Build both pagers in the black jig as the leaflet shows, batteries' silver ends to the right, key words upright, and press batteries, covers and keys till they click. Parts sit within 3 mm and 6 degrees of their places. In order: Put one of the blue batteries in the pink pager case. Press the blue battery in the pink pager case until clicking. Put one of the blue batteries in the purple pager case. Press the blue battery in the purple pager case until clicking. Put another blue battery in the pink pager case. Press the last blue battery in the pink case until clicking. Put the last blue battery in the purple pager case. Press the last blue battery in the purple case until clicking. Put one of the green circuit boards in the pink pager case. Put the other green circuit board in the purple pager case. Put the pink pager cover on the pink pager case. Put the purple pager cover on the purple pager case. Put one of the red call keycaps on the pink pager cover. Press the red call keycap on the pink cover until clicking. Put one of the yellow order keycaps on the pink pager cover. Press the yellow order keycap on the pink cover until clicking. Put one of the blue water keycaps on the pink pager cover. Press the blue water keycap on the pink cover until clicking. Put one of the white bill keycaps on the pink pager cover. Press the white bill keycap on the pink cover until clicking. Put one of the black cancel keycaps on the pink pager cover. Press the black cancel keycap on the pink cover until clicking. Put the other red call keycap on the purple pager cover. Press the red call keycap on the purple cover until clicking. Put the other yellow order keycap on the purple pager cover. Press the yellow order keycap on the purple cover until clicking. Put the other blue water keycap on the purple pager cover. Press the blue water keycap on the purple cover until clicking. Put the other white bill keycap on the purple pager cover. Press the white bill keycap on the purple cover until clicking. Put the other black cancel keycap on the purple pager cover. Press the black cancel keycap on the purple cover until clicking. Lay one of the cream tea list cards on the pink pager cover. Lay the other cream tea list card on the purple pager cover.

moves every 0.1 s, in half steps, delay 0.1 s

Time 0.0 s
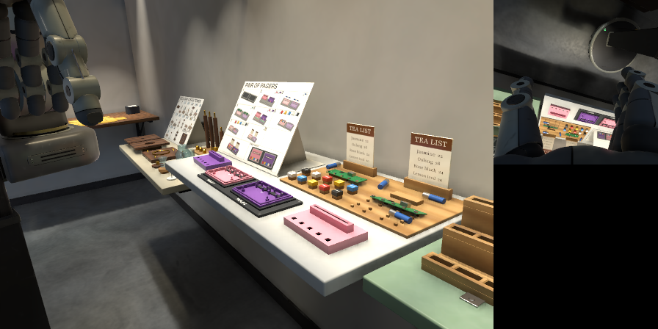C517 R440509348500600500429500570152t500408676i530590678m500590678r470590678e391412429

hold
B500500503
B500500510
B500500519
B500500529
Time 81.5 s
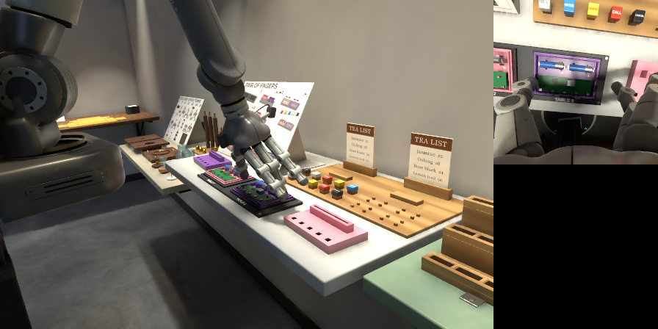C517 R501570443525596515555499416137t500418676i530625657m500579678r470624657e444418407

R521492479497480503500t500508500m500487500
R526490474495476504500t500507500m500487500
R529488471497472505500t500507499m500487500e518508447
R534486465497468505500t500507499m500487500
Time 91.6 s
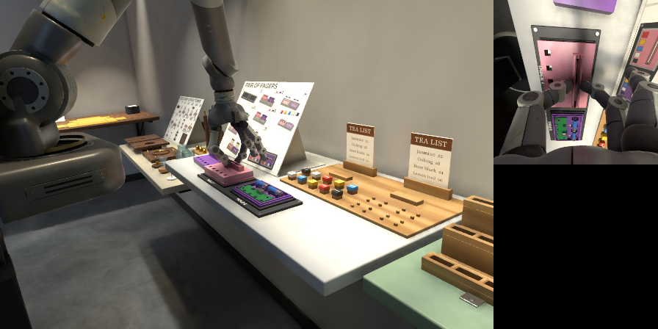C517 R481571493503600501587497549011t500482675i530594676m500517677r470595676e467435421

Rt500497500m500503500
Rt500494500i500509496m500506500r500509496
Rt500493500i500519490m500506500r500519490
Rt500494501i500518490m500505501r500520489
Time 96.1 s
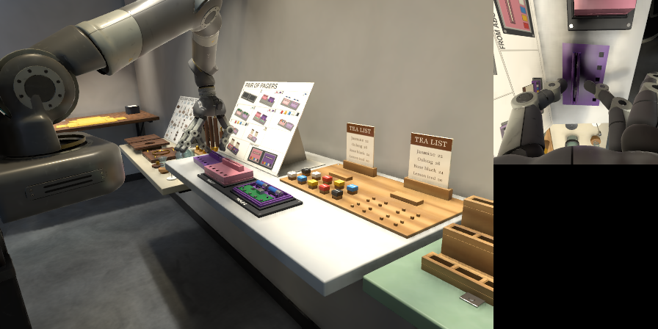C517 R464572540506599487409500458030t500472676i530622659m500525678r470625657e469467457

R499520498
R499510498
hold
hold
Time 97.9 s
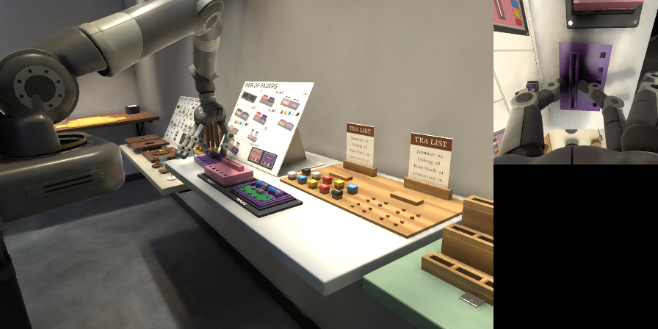C517 R463575540506599488409500458018t500471676i530620661m500512678r470623659e470469457

R500454500t500523491i500494504r500492506e495480491
R500432500i500496503r500492506e492468488
R501420496i500496502r500492505e491460484
R510420478i500494503m500471483r500492505e497452468
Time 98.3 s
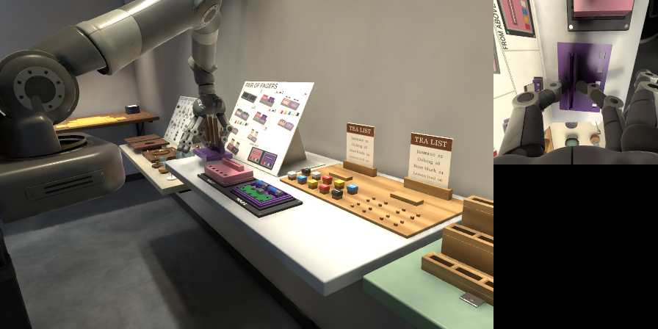C517 R463567540506599488410500457010t500475675i530611668m500509676r470613666e469465456

R520432455i500496502r500492505e505450453
R532454431500498500500i500494504r500492505e517452435
R540478414i500492504r500492504e524458424
R542494407498498501500i500494503e525464420
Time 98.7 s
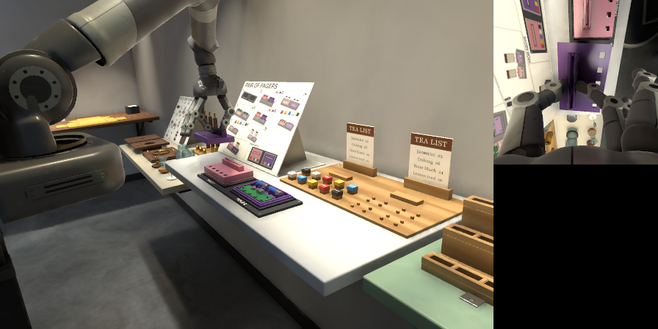C517 R468552531506599488410501457010t500475675i530606671m500509676r470604672e470454445

R543498404498498501500e523468419
R543500404498498501500i500497501r500496502
R544500406498498501500
R544500406i500496502
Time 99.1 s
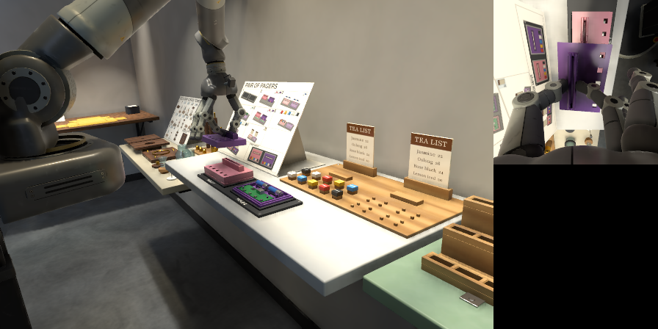C517 R477552510507599488411501455010t500475675i530599675m500509676r470598675e475446426

R544500406500498500500e504476420
R542498405e502478418
R543498404498498501500e496478422
R544498406498498501500
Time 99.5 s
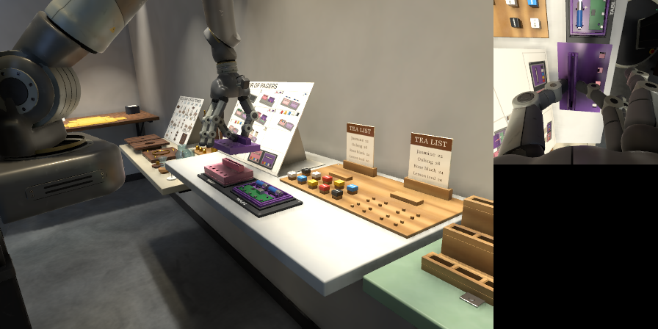C517 R487552489507599488411501454010t500475675i530595676m500509676r470595676e476440408

R542500407498498501500
R542500407
R544502406498498501500e485488432
R541512411e490498436
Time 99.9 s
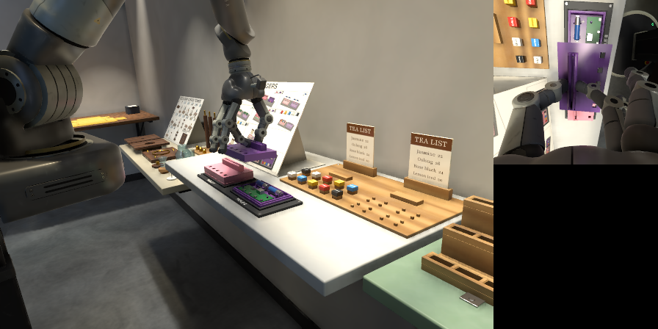C517 R496552468507599488412501452010t500475675i530595676m500509676r470595676e473435392

R534526424500498500500
R520546455
R506558486
R501552502
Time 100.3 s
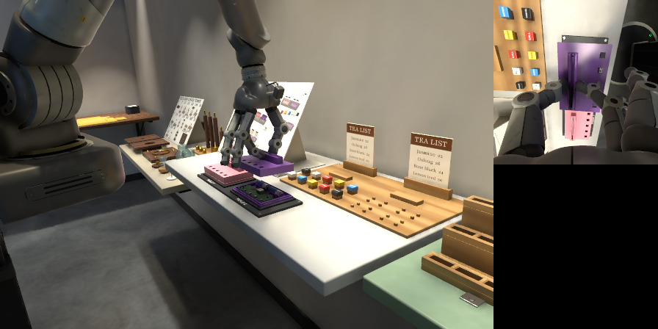C517 R504557452507599489413500451010t500475675i530595676m500509676r470595676e472436381

R499534502
R498516501
hold
R501500502
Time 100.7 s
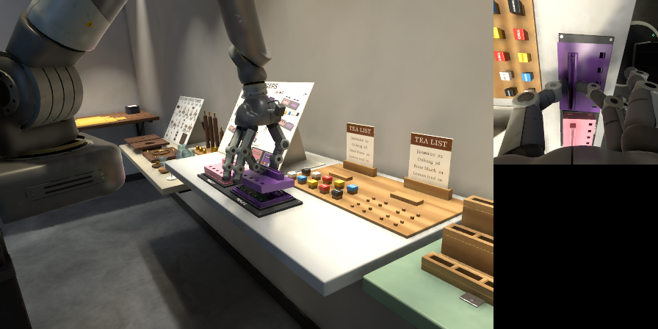C517 R504566452507599488413500451010t500475675i530595676m500509676r470595676e476440384

hold
hold
R497502497503502497500
R493506496505502495500
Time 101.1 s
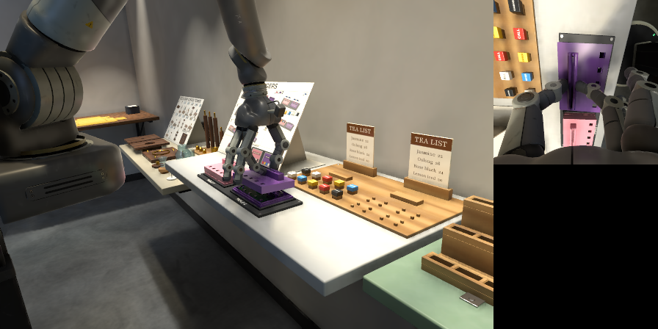C517 R504566453507599488413501451010t500475675i530595676m500509676r470595676e476440384

R492506494504500493500
R495504497505500495500
R496502499503500497500
R499500498
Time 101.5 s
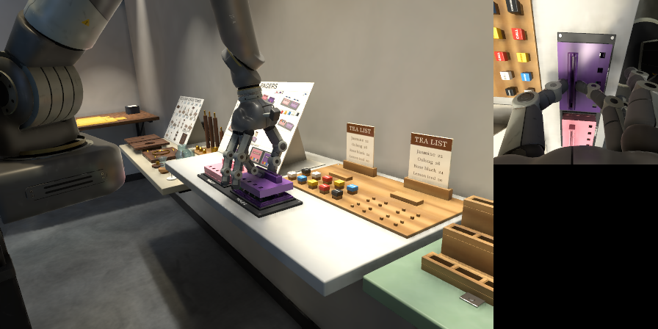C517 R502567452511599492412506452010t500475675i530595676m500509676r470595676e475439382

hold
hold
hold
R498512501
R498526501e518516503
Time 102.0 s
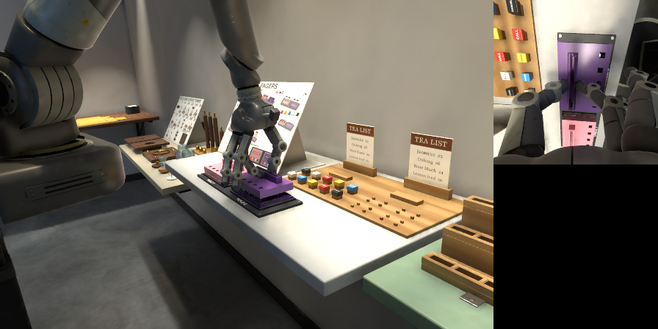C517 R502568452512599492412507452010t500475675i530595676m500509676r470595676e474438382

R500526500e517516501
R501522498e513512502
R499526498e514514506
R499540498e519522509
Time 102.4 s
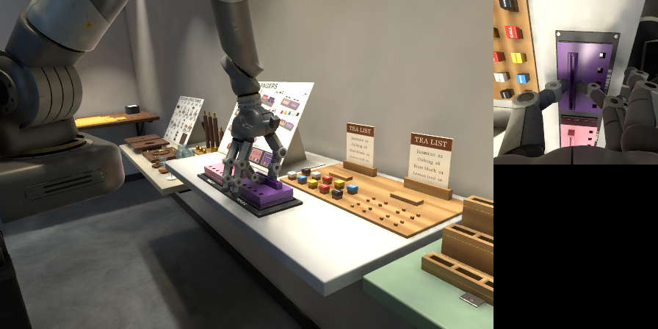C517 R502572452512599492413507452010t500475675i530595676m500509675r470595676e477441383

R499542498
R499542498
R499534498m500471486
R499524498
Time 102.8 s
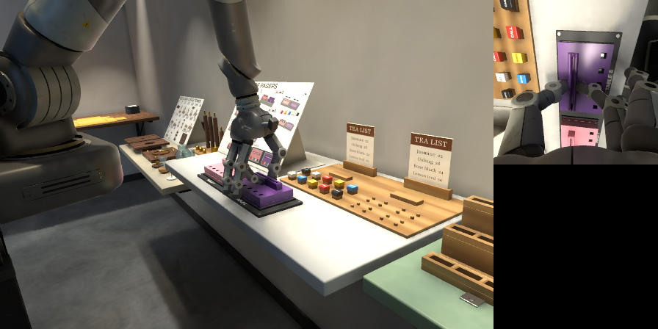C517 R502572452515599494413510452010t500476674i530595676m500509674r470595676e477441383

R499510498
R499500498
R499496498
hold
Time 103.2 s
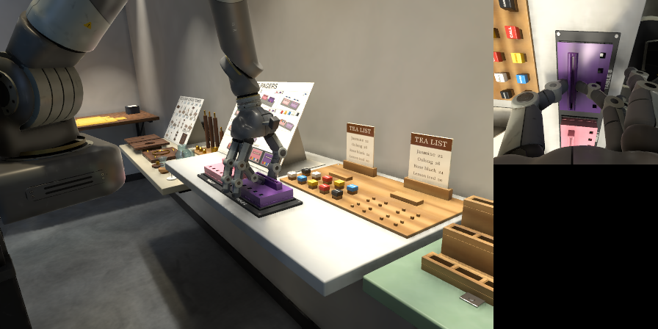C517 R502572452513599493413508452010t500475675i530595676m500509675r470595676e476441383

R500498500
hold
Rm500470483
hold
Rt500517494m500477488
Rt500506499m500492497
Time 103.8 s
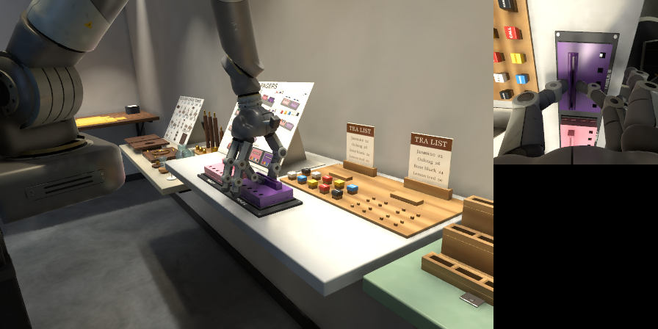C517 R502572452512599492413506452011t500475675i530595676m500509676r470595676e477441383

Rt500499500m500501500
Rt500498500m500502500
Rt500497499m500503500
Rt500496500m500504500
Rt500494500i500514492m500513501r500514492
Rt500496501i500520488m500513502r500520488
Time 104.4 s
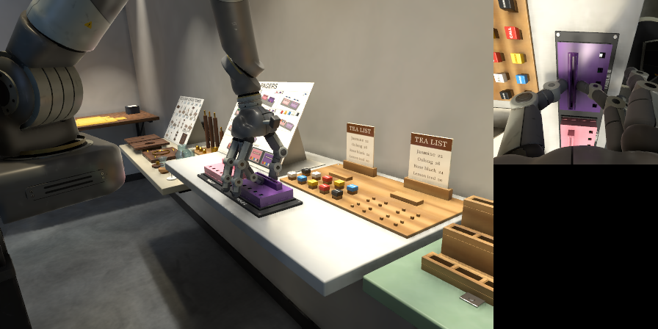C517 R502571452512599492413506452017t500472675i530595676m500512676r470595676e477441383

Rt500500501i500521487m500512502r500521487
Rt500503500i500516489m500510502r500516489
R500498500t500504500i500511492m500510502r500511492
R498480499i500508494m500510502r500508494
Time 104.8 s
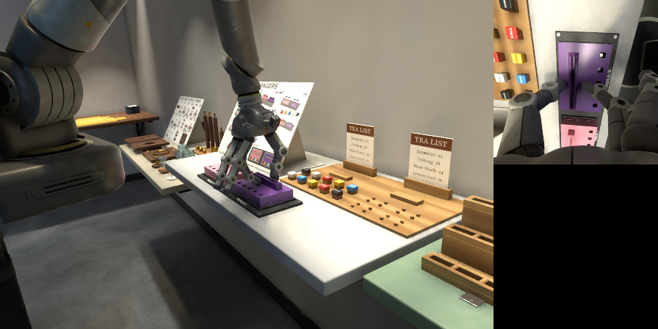C517 R502571452512599492413507452029t500469676i530616664m500521677r470616664e476441383

R499460498500502500500i500505496r500505496
R504450499500512500500m500499500e478480488
R511450501501526502500i500501499m500496500
R520466498501544504500
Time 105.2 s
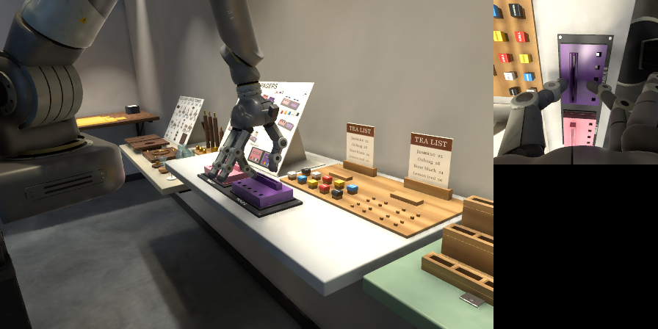C517 R502564452512599492411507455035t500472676i530624657m500530678r470624657e473437381

R527480499501558504500m500497500
R530490498501566504500
R532494497502568506500i500502498e515514502
R532496495504570505500e516516498
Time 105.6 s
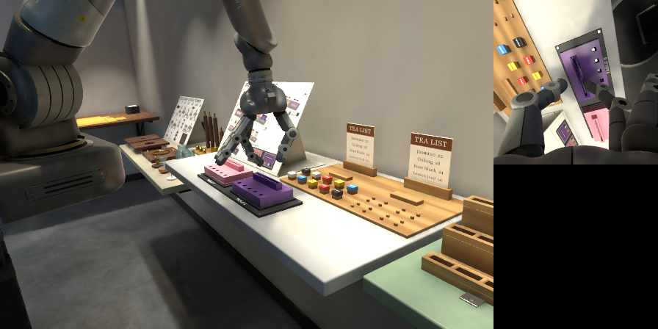C517 R508558451505599489400504495031t500472676i530623658m500526678r470625657e472436382

R530496496505572503500e512510497
R530496496504572501500e510508497
R530496496505570503500
R530496496505570503500
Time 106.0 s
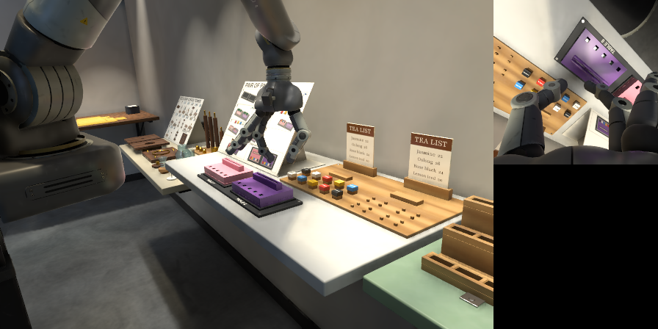C517 R514557450497600492412501548030t500472676i530623659m500526678r470625657e475439381

R531496493504570501500
R530494496504570499500
R530494496506570498500e497500490
R530496496506570498500e497500488
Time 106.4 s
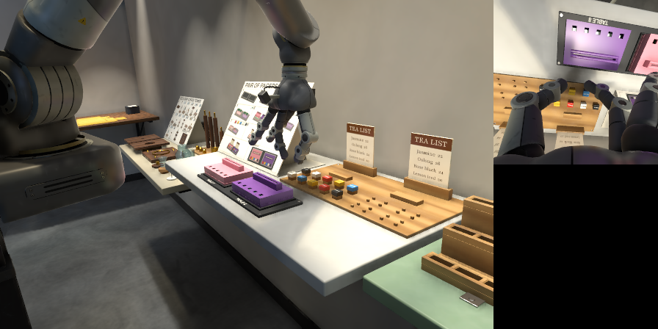C517 R521556449493600499450498586030t500472676i530623659m500526678r470625657e475439381

R529498494506572498500e494496493
R528498496505572496500e491492498
R528500496505570496500
R528504496503570497500
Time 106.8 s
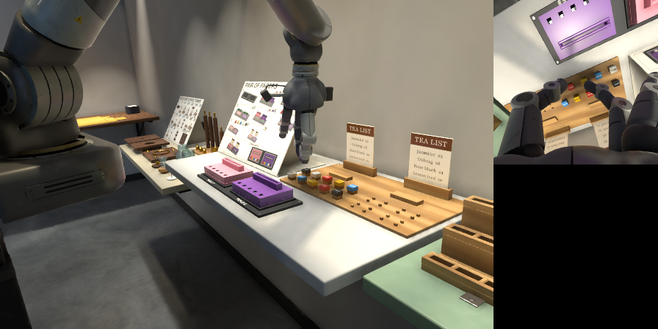C517 R528556449496600506502494600030t500472676i530623659m500526678r470625657e474439379

R528508496503570495500
R528516496502572493500
R526524497502572493500
R526540497503568495500e510506526
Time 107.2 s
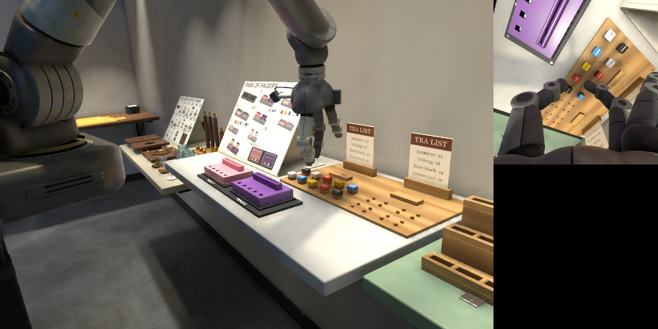C517 R534558448503600509554491584030t500472676i530623659m500526678r470625657e473437383

R525554499501562496500e519514530
R518562499499542496500e525522528
R508562500499520496500
R502550499
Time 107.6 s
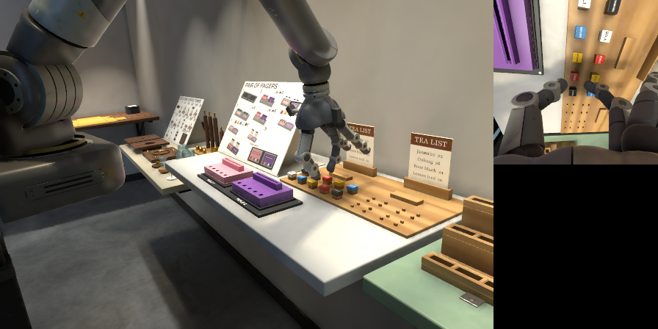C517 R539569447509599506584489553030t500472676i530623659m500526678r470625657e476440389

R498536499
R499520498500500500500
hold
R501500502
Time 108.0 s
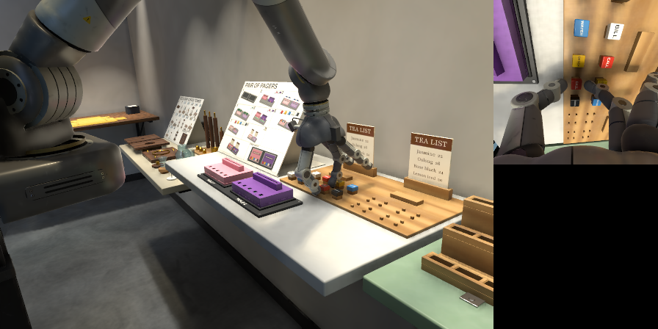C517 R540577447510599506586488550030t500472676i530623659m500526678r470625657e480443391

hold
hold
hold
Rt500504500i500502498m500495500
hold
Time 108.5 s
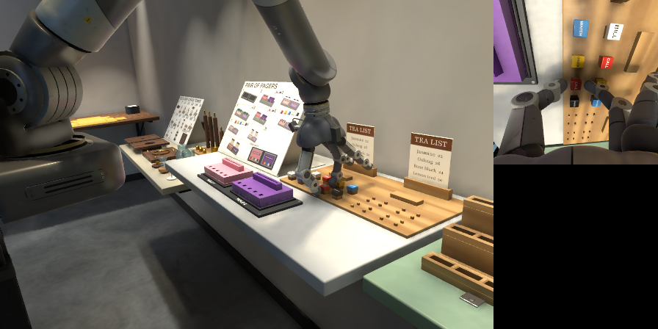C517 R540577447510599506586488550030t500472676i530623659m500526678r470625657e480443391

Rt500504500m500494500
Rt500504500m500494500
Rt500504500m500494500
Rt500504501m500494500
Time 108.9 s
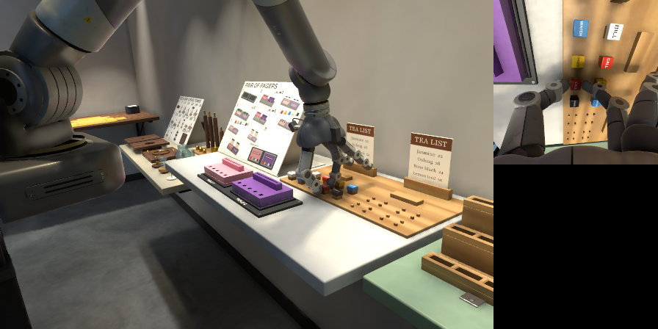C517 R540577447510599506586488550020t500476676i530622659m500520678r470625657e480443391

Rt500499500m500498499
Rt500502499i500502498m500494497r500499501
Rt500505498i500498502m500490496r500496504
Rt500507497i500493505m500489496r500491508
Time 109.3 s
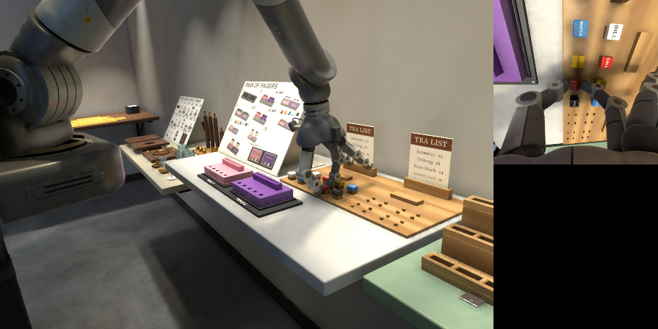C517 R540577447510599506586488550017t500477676i530622659m500518678r470624657e480443391

R499488498i500491507r500491507
R498464499i500492506r500492506
R498440501i500496503r500492506
R500424500i500499501r500492505
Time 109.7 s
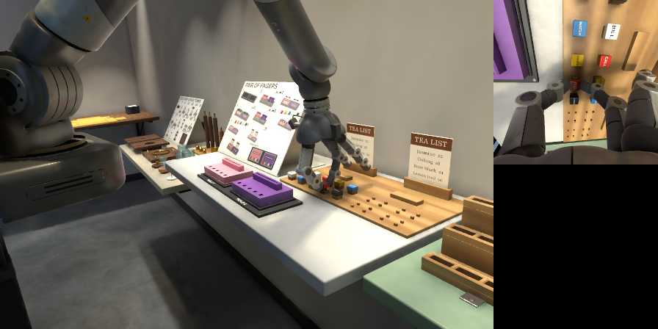C517 R540574447510599506586488550015t500478675i530610669m500517678r470615665e478441391

R486424510r500492505
R460432528e457460502
R435454543500500500500i500499500r500493504e458462512
R418478555r500493504e461468524
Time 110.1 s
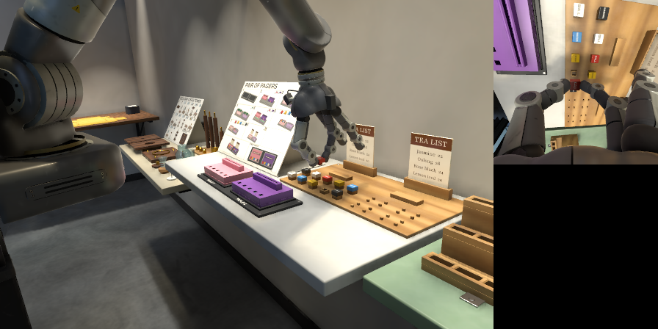C517 R536558450511599506586488550015t500478675i530609670m500517678r470606671e470433390

R411494561e465474531
R410500563i500495503r500495502e468478534
R409500561500502500500i500493504e471480535
R409500561
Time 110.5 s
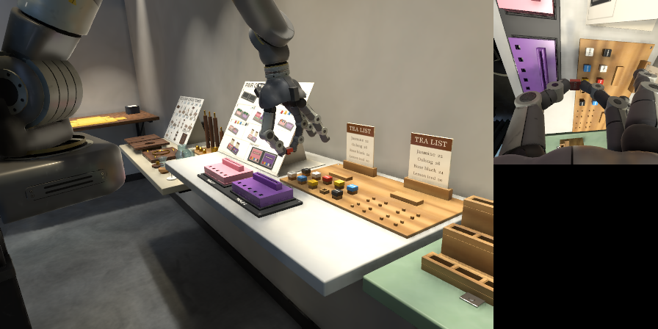C517 R517555463511599506586488550015t500478675i530607670m500517678r470599675e461427396

R409500561r500497501
R409500561i500497501
R409500561
R410500563i500497501
